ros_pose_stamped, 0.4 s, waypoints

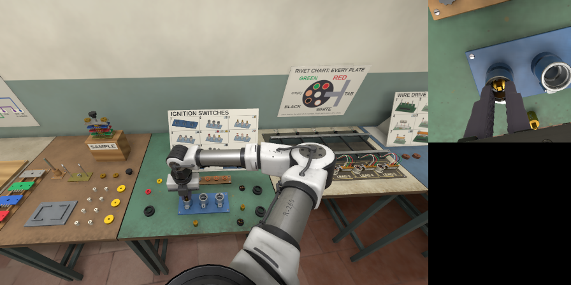R 637 88 64, 0 0 -100, 0 -100 0, 14. Base. Camera 254 -4 685, 75 -4 -66, -5 -100 0
pose: {position: {x: 0.6373, y: 0.0877, z: 0.0640}, orientation: {x: -1.000, y: 0.000, z: -0.002, w: 0.000}}
gripper: {position: 0.0140}
base: {forward: 0.0000, left: 0.0000, turn_left: 0.000}

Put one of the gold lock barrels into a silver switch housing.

pose: {position: {x: 0.6255, y: 0.0828, z: 0.0725}, orientation: {x: -1.000, y: -0.011, z: -0.002, w: 0.001}}
gripper: {position: 0.0159}
base: {forward: 0.0001, left: 0.0002, turn_left: 0.000}
